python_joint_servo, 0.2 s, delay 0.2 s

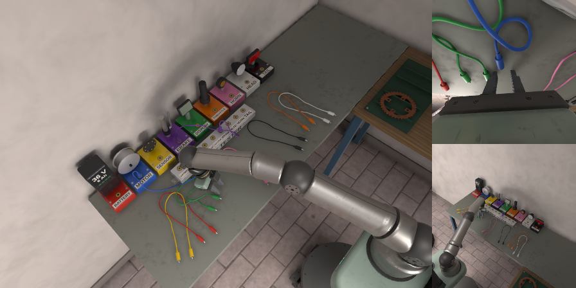R joints -15 70 13 41 -13 94 1, 634 207 16, -37 -16 -91, 40 -91 0, 29. Torso joints 514. Camera 277 479 1117, 39 -32 -86, -72 -69 -7
arm.servo_j([-0.269, 1.220, 0.224, 0.721, -0.220, 1.634, 0.009])
arm.gripper.move(0.029)
torso.move(0.514)

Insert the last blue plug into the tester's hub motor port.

arm.servo_j([-0.291, 1.256, 0.224, 0.533, -0.215, 1.711, -0.001])
